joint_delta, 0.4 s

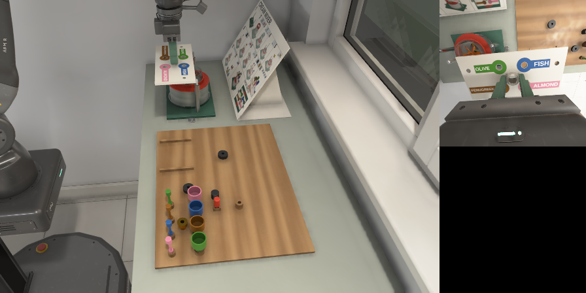R joints -33 31 72 0 77 34, 533 230 258, 0 0 -100, -1 -100 0, 27. Torso joints 458. Base. Camera 541 -761 773, 10 74 -66, 99 -12 0

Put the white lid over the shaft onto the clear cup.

R475531452500517525473 B500500500
